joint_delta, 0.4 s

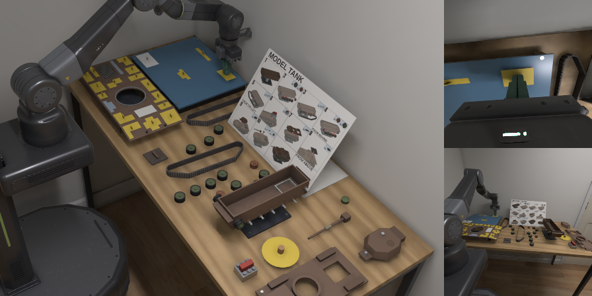R joints -4 67 42 0 71 5, 765 -11 862, 0 0 -100, -1 -100 0, 1. Torso joints 462. Base. Camera -302 -1422 2102, 44 58 -68, 82 -56 5

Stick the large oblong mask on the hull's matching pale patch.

R502430574500496570499 B500500500
